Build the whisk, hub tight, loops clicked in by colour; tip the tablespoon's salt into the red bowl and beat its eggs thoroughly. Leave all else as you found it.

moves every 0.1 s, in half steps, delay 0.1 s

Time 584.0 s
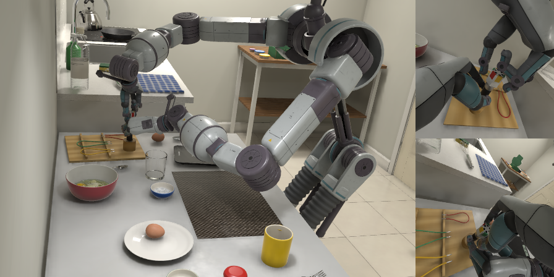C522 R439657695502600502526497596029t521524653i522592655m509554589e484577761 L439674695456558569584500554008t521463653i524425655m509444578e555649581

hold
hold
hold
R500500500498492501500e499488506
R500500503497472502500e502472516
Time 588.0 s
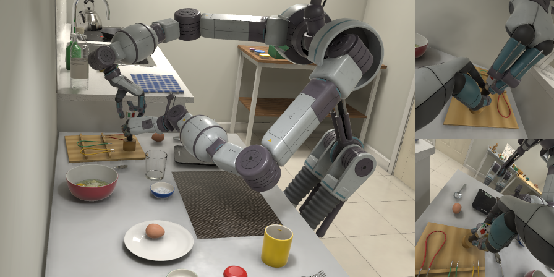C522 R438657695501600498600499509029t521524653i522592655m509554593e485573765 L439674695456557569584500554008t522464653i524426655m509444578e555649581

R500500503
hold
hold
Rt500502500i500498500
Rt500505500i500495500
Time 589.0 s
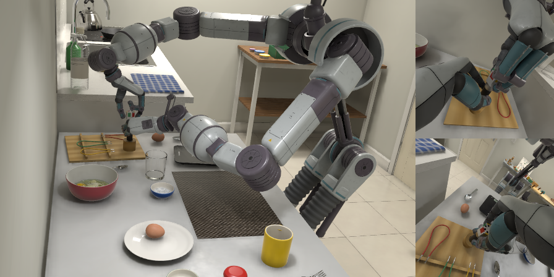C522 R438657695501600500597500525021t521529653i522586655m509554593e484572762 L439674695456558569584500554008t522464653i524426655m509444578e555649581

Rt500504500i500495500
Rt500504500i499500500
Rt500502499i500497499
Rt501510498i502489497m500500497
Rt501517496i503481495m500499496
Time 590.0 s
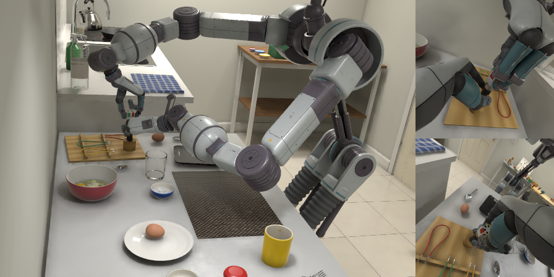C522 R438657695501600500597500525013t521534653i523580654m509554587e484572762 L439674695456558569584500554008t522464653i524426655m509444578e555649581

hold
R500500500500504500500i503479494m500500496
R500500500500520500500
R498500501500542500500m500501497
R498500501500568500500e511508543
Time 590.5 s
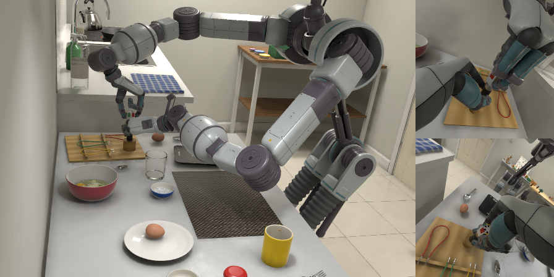C522 R438657695501600500598499520013t521534653i523581655m509554581e484572763 L439674695456558569584500554008t522463653i524426655m509444578e555649581

R498500501500588500500
R498500501500598500500e528506583
R500502503498602501500
R500500503498602501500e539496603 Lt503480494i504520492
R500500503497602500500 Lt502482495i503519493
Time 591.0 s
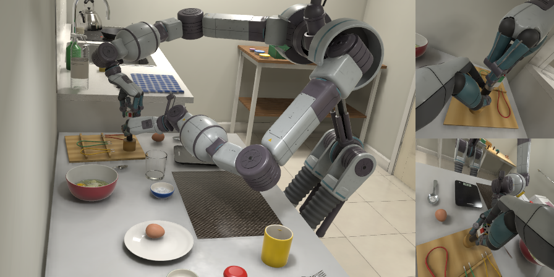C522 R438657695500600501585500448013t521534653i523581655m509555580e489574779 L439674695456558569584500554008t522463653i524425655m509444578e555649581

R498500501498602501500e548484598 Lt503479494i504522492
R498500501497600502500 Lt503476492i504525490
R501500502497592502500e544466575 Lt503472490i505528488
R502502503497584502500 Lt503469489i505532486
R501500502498574501500 Lt503467487i505535484
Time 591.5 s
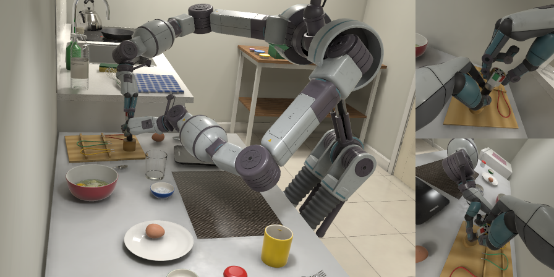C522 R438657696502600501514501401013t521534653i523581655m509555580e499569801 L439674695456558569584500554007t522462653i525425655m509444578e555649581

R500500500498560501500e519450523 Lt504467487
R500500500500550503500
R501500502501548502500 Lt504470489i505532486
R506504501500548500500e504464502 Lt504467487i506535484
R503500500501546502500e507492510
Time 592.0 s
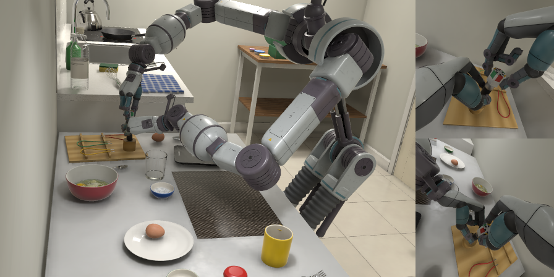C522 R438657696501600500460500408013t521534653i523581655m509555580e503557807 L439674695456558569584500554007t522462653i525425655m509444578e555648581

R503502500503544500500e509522516
R500500500502544499500e510542517
R500500500500544500500e511554519
R501502502501554502500e508564511
R501502502503566500500
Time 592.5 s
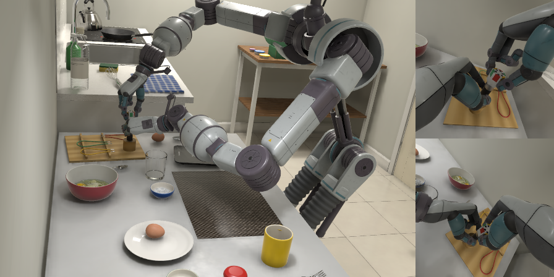C522 R438657695501600499428501431013t521534653i523581655m509555580e505562810 L439674695456558569584500554007t522462653i524426655m509444578e555649581

R501500502503578500500
R500504500503588500500e470526458
R500502500503596500500
R502502499504600499500e451518424
R502502499504602499500
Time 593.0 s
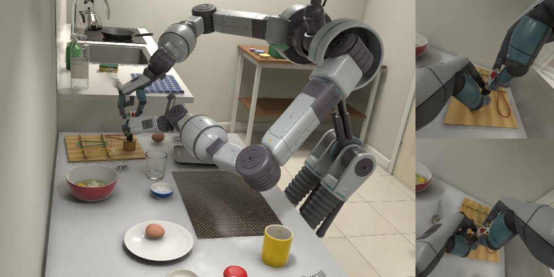C522 R438657696501600499400501495013t521534653i523580655m509555580e502572804 L439674695456558569584500554007t522463653i524426655m509444578e555649581

R502502499504602499500e447510405
R502502499504602499500e449508401
R502502499505600497500
R502502499505600497500e464518408
R503502500505602497500e464480405
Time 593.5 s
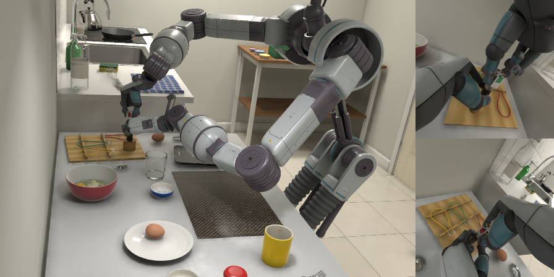C522 R438657696500600498434501575013t521534653i523580655m509555580e490576783 L439674695456558569584500554007t522463653i524426655m509444578e555649581

R502502499505598497500e467442406
R502500499505580497500e475438424
R502500499502556496500e486454449 Lt505469489i506530487
R503502500502530496500 Lt505468488i506532486
L500498500500500500500t505466487i507533485
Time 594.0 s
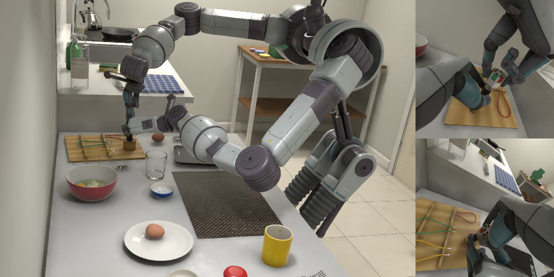C522 R438657696499600500503500600013t521534653i523580655m509555580e484567764 L439674695456557569584500554007t522463653i524426655m509444578e555649581

R503502500500502497500
R500500500 Lt505469489i506530487
Rt502514497i502486496m500500499 Lt504476492i504524490m500499498
Rt501504499i501496499m500500499 Lt503483495i503518494
Rt500499500i500501500m500500501 Lt503484496i503516495m500500499
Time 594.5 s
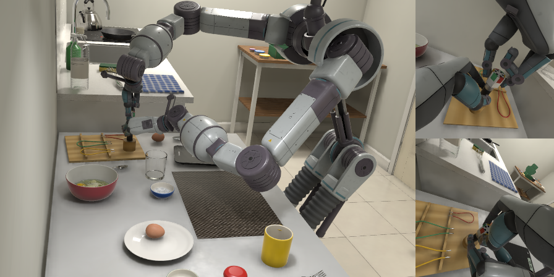C522 R438657696501600500508500600013t521534653i523580655m509555579e484566763 L439674695456557569584500554007t521463653i524426655m509444578e555649581

Rm500500501
Rt500499500
Ri500501500
Rt500497500i499503500
Rt501493500i499509500m500499504 Lm500500501
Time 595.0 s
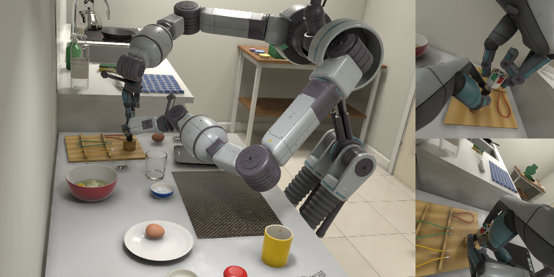C522 R438657696501600500508500600017t521531653i523582655m509555580e484566763 L439674695456557569584500554008t522463653i524426655m509444577e555649581

Rt501490500i499510499m500500507
Rt500494500m500500507
Rt500498500i500503500m500500508
Rm500500506
hold
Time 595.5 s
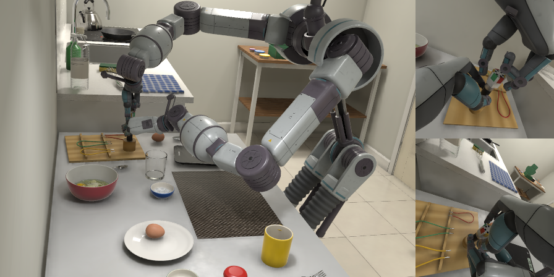C522 R438657696501600500508500600030t521523653i522593654m509555588e484566763 L439674695456557569584500554008t522463653i525426655m509444578e555649581

Rm500500502
hold
hold
R500500500500494500500
R500500500500476500500e502484506
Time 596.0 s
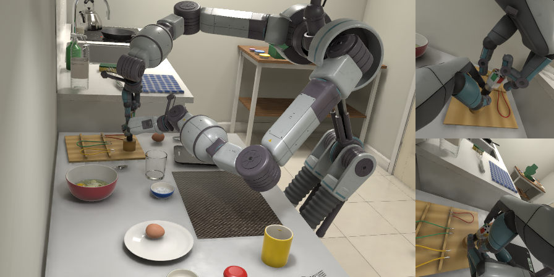C522 R438657696501600500508500600030t521523653i522593655m509554592e484566763 L439674695456557569584500554008t522463653i525426655m509444578e555649581

R500500500498450501500
R501498502498420501500e511464539
R504500502498400501500
R501498502498390501500e526462577
R501500502498388501500e533464587
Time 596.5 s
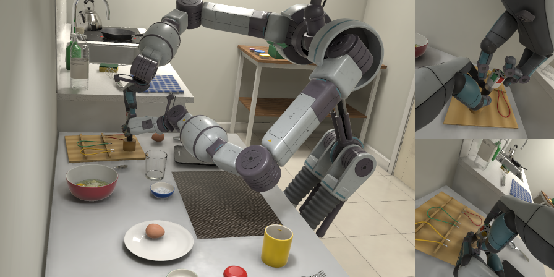C522 R438657696501600500457500590030t521523653i522593655m509554592e486560770 L439674695456557569584500554008t522463653i525426655m509444578e555649581

R503500500498386501500
R503500500497386500500e547478599
R501498502496388501500
R500496500496390501500e551482589 L500500500
R501500502496398501500
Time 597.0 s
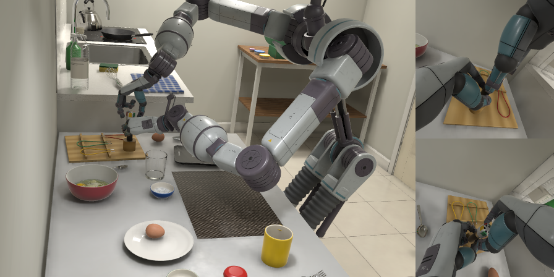C522 R438657696501600501401501512030t521523653i522593655m509554592e495553793 L439674695456557569584500554008t522463653i525426655m509444578e555649580

R500498500494406499500e535476549
R500500500494424499500
R497496500496446501500
R498500501497462500500
R498500501497468500500e498468487
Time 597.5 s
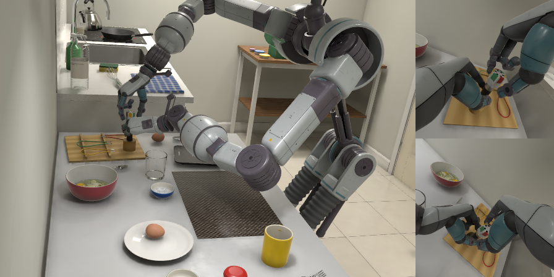C522 R438657696500600501419501441030t521523653i522593655m509554592e502547803 L439674695456557569584500554008t522463653i525426655m509444578e555649581

R499498498497470500500e493452473
R500498500499470498500
R497498500500468500500
R496500501500468500500e497502495
R498502501500468500500
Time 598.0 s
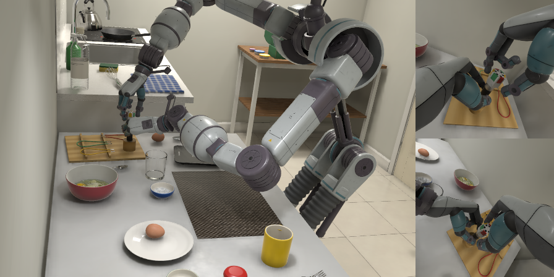C522 R438657696500600500439500421030t521523653i522593655m509554592e501537797 L439674695456557569584500554008t522463653i525426655m509444578e555649581

R500502503499466498500e510580545
R501500502500466500500e510588542
R500500503500466500500 Lt504483496
R500498500498466501500
R499502498499462498500
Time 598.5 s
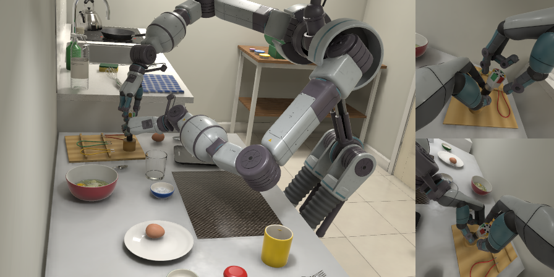C522 R438657696500600501465501406030t521523653i522593655m509554592e502553805 L439674695456557569584500554008t522463653i525426655m509444578e555649581

R500502500500450500500
R499500498500434500500
R500502500500424500500e472548461
R499502498500410500500
R499502498500396500500e450530413
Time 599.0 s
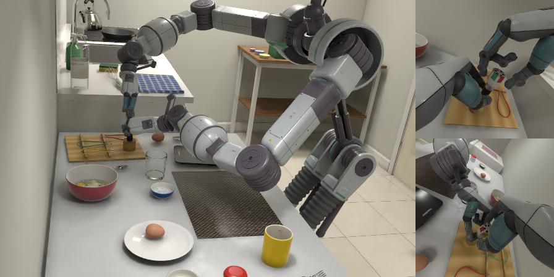C522 R438657696500600500514500401030t521523653i522593655m509554592e500567802 L439674695456557569584500554008t523463654i525426655m509444578e555649581

R498500497502390499500
R499500496502388499500e447508385
R500502497503386500500
R499500498504386502500e459488387
R500500500506388501500e466474394
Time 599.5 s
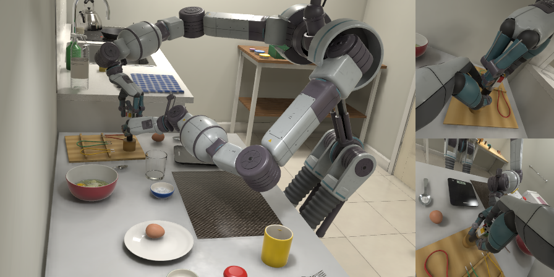C522 R438657696500600497590499456030t521523653i522593655m509554592e488573778 L439674695456557569584500554008t523463654i525426655m509444578e555649581

R500498500506392501500
R500498500506410501500e485476434
R498500501504432502500
R497498502504462502500 Lt502483495
hold
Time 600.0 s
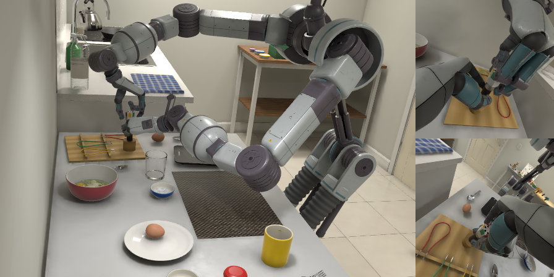C522 R438657695501600498593499538030t521523653i522593655m509554592e483568760 L439674695456557569584500554008t523463654i525426655m509444578e555649581

hold
hold
R500500500501500502500t500501500i500498500
Rt500504500i500495500
Ri500495500
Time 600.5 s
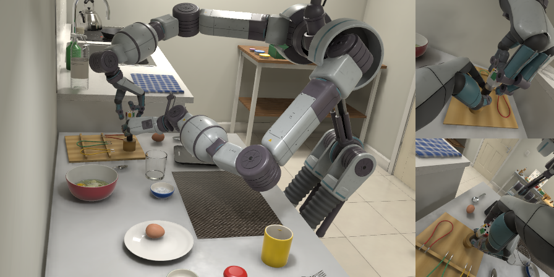C522 R438657695501600500590499543030t521523653i522592655m509554592e483568758 L439674695456557569584500554008t523463654i525425655m509444578e555649581

Rt500504500i500495500
Rt500503500i501495500
Rt500503500i501495500
Rt500503500i501495500
Rt500503500i500495500
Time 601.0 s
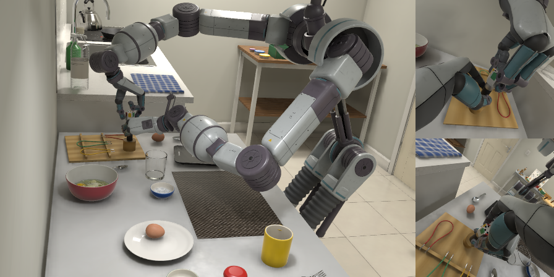C522 R438657696501600500590500543020t522528653i523584655m509554592e483568758 L439674695456557569584500554008t523463654i525425655m509444578e555649581

Rt500504500i500495500
Rt500504500i499500500
Rt500502500i501496499
Rt501510498i502488497m500500497
Rt501517496i503480494m500499496
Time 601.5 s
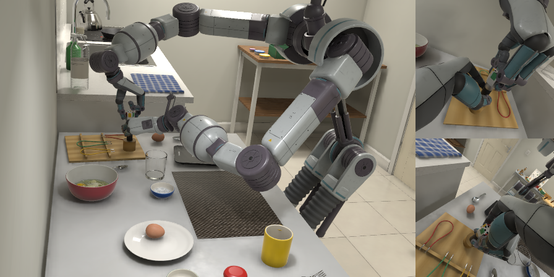C522 R438657696501600500590500543016t522531653i523581655m509554592e483568758 L439674695456557569584500554008t523463653i525425655m509444578e555649581

Rt501520494i503479493 Lt501484495
Rt502521494i504479493m500500496
Rm500500496
Rm500500496
Rt502520495m500500496
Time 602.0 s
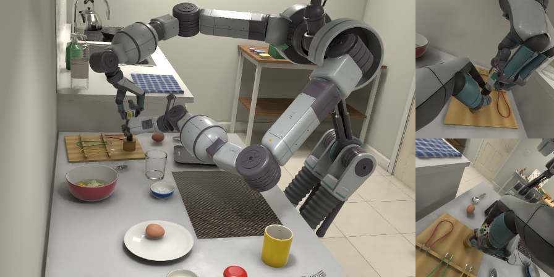C522 R438657696501600500590499543013t522533653i524579655m509554586e483568758 L439674695456557569584500554008t523463653i524425655m509444578e555649581

hold
Ri502479493m500500496
R500500500500504500500
R500500500500520500500
R500500500500542500500m500501498e504506519
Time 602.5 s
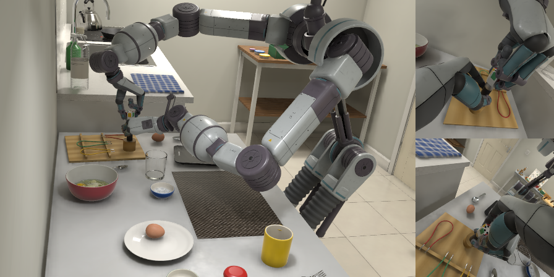C522 R438657695501600500591499542013t521533653i524579655m509554581e483568758 L439674695456557569584500554008t522463653i524425655m509444578e555649581

R498500501500570500500
R498500501500592500500e515512558
R500500503500602500500
R500500503498604501500e528504591
R498500501498606501500
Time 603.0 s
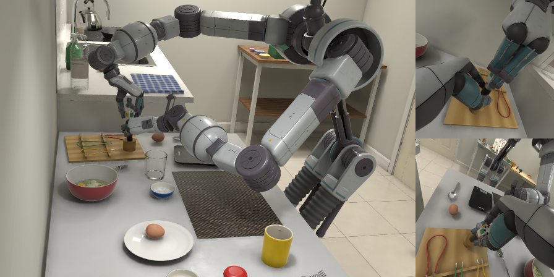C522 R438657695500600501598500481014t521533653i524579655m509555579e485571769 L439674695456557569584500554008t522463653i524425655m509444578e555649581

R498498501497606500500e539492603 Lt503481495i503521493
R500502503497604500500 Lt503478493i504524491
R500500503497604502500e551478602 Lt503474492i504527489
R500498503497602502500 Lt503478493i503524490
R500500503497596502500e545458573 Lt503473491i503529488
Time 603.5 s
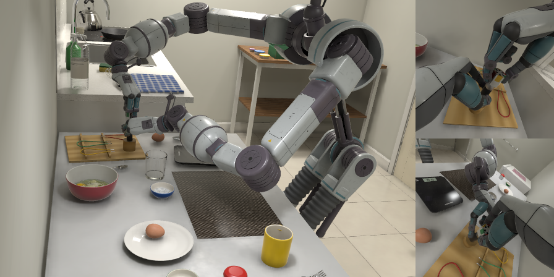C522 R438657695501600501543501410014t521533653i524579655m509555579e495568793 L439674695456557569584500554007t522462653i526425655m509444578e555649581

R501502502498582501500 Lt504470489i505532486
R500498500498566501500t503521495m500501500 Lt504467487i503535483
R500500500498556501500e514442512
R501502502500552503500
R500500500500546503500
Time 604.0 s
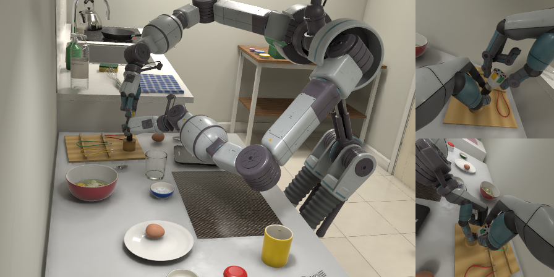C522 R438657696502600500476500403014t522533653i524579655m509556579e502556804 L439674695456557569584500554006t522462653i525426655m509444578e555649581

R503502500501538502500
R501500502500534500500e493428466
R501498502502532499500e498452477 Lt506470489i505531486
R503500500502532499500e502490499 Lt506471489e502504499
R500500500503534500500e507524520 Lt506469489i505532486
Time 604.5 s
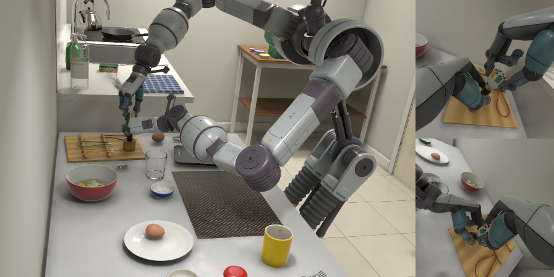C522 R438658696501600500444500417014t522533653i524579655m509556579e501539799 L439674695456557569584500554007t521462653i524426655m509444578e555649581

R503502500502544499500e511568539 Lt507466487i507533485
R501502502500558500500e513598545
R500500503501568502500e507588530 Lt506469489i505530487
R498500501501578502500 Lt507466487i506532485
R499502498503590500500e474536467
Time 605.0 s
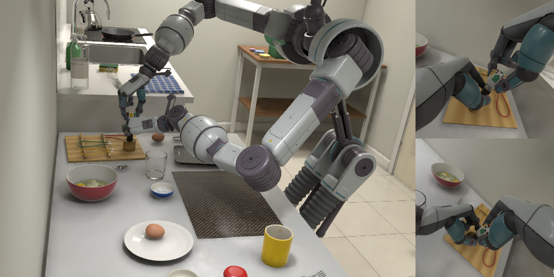C522 R438657696501600500414501449014t522533653i524579655m509556579e503555806 L439674695456557569584501554007t521463653i524427655m509444578e555649581

R500502497503598500500e461520442 Li506533485
R500502500503602500500
R501502502504604499500e450518413 Lt506469489i504530487
R501502502504606499500e451516407 Lt506476492i504524491
R502502499504606499500e453510401 Lt505483495i501517494m500500499
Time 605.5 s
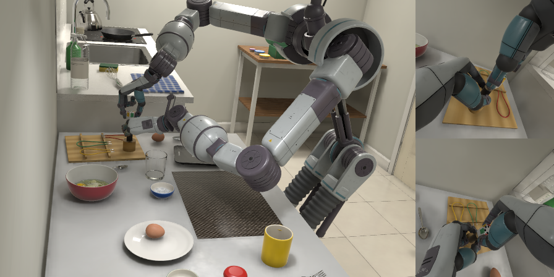C522 R438657696500600498405501532014t522533653i524579655m509556579e494562793 L439674695456557569584500554007t522462653i526426655m509444578e555649581

R500502497505604497500e459512401
R502502499505604497500 Lt504479494i500522492m501500500
R502502499505604497500e474534423 Lt505475492i503524490m500500501
R503502500505592497500e480518431 Lt506471490i505527489
R503500500505572497500e484488440 Lt506468488i506530487
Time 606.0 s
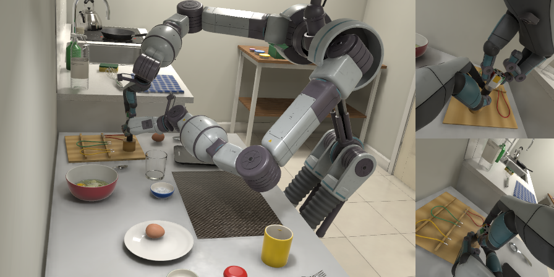C522 R438658696500600498469502595014t522533653i524579655m509556579e486567771 L439674695456557569584500554008t522463653i524426655m509444578e555649581

R504500499503546498500e490478458 Lt506465487i506533485
hold
Lt506469489i506529487
Lt505471490i504528488
Rt503520494i503480494 Lt505477493i504522492m500500499
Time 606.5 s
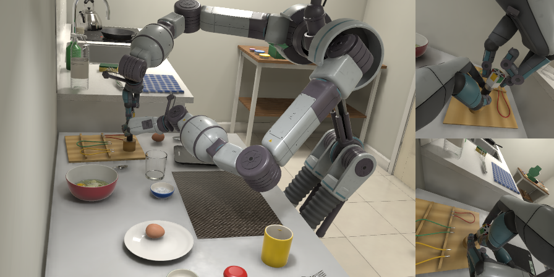C522 R438657696500600499504501600014t522533653i524579655m509556579e484565763 L439674695456557569584500554007t522463653i524426655m509444578e555649581

R500500500t501510498i501491498
Rt499500500i500499500 Lt504480494i501519493
Rt499499500i500500499 Lt504477493i502522491m500500501
Rt500499500 Lt504473491i503525489
Ri500501500 Lt505470489i505528488
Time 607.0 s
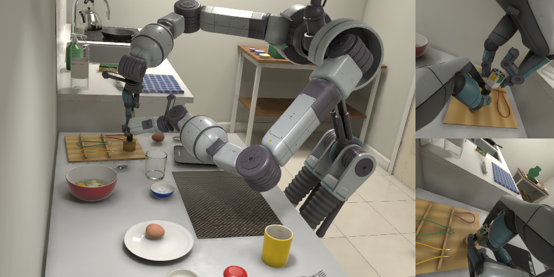C522 R438657696500600500504500600017t522531653i523581655m509556579e484565763 L439674695456557569584500554008t523463653i524426655m509444577e555649581

Rt500499500i500501500 Lt506467487i506531486
Rt500495500i499506500m500500501 Lt505473491i504525490
Rt500491500i499511500m500499507 Lt504481495i503518494m500500498
Rt500492500m500500507 Lt504482495i503517494m500500499
Rt500497500i499505500m500500507 Lt503484496i502515495
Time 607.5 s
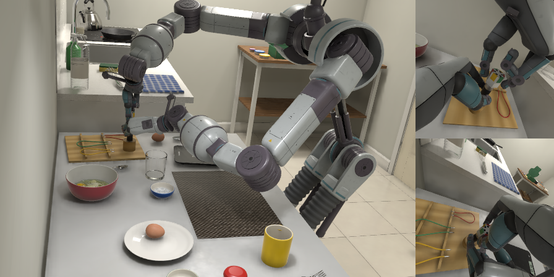C522 R438658696501600500504500600024t522526653i522587655m509555581e484565763 L439674695456557569584500554007t523463653i524426655m509444578e555649581

Rm499500507 Lm500500501
hold
R500500500500486500500t500501500m500499505
R500500500500462500500m500500502
R501500502500432500500e509470533
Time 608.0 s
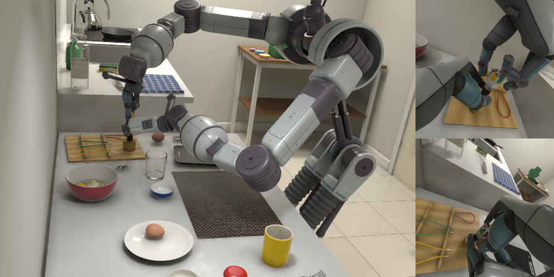C522 R438658696501600500500500600030t522523653i522592655m508555591e484564763 L439674695456557569584500554008t523463653i524426655m509444578e555649581

R501498502498406501500m500500501
R501498502498388501500e524458571
R501498502498384501500
R503498500497382500500e541466599
R503500500496382501500
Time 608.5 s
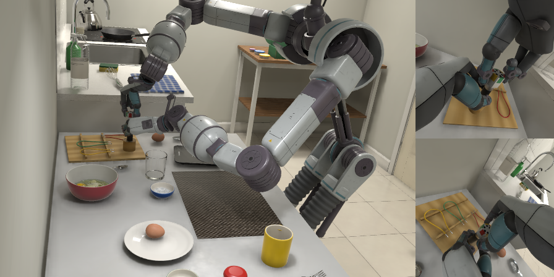C522 R438658696501600501427500568029t522524653i522592655m509554593e488556777 L439674695456557569584500554008t523463653i524426655m509444578e555649581

R501498502496382501500e554484606
R501500502496384501500e554484596
R498496501496394501500
R500498500496408501500e534478547
R500498500494420499500
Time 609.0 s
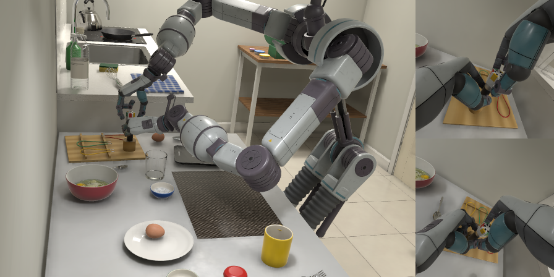C522 R438658696501600502404501473029t522524653i522592655m509554593e499551800 L439674695456557569584500554008t522463653i524426655m509444578e555649581

R497498500494434499500e511458505 Lt503481494i503517494
R497500500494452499500 Lt503483495i503516495
R497498500497466500500e492446471
R497496500497472500500
R498498501500472500500
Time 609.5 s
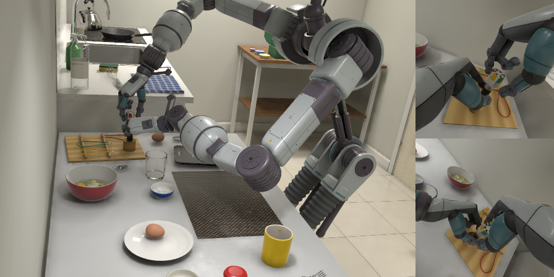C522 R438658696500600500431500427029t522524653i522592655m509554593e501541800 L439674695456557569584500554008t523463653i525426655m509444578e555649581

R496498501500472500500e496492491 Lt502484496
R496500501500472500500
R498502501499470498500
R501504502499464498500e510598549
R501500502500454500500e511612546
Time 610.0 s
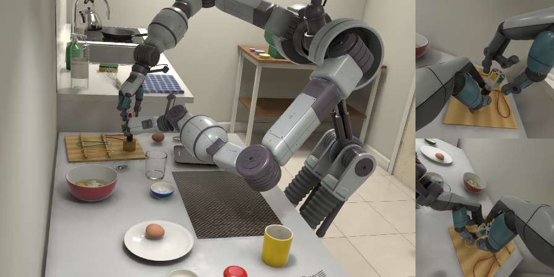C522 R438658696501600500452501412029t522524653i522592655m509554593e501542799 L439674695456557569584500554008t523463653i525426655m509444578e555649581

R500500503500448500500
R500502500498446501500
R498496497498442501500e490552485 Lt502482495i502517494
R499502498500428500500 Lt503484496i502516495
R499500498500416500500e466540446
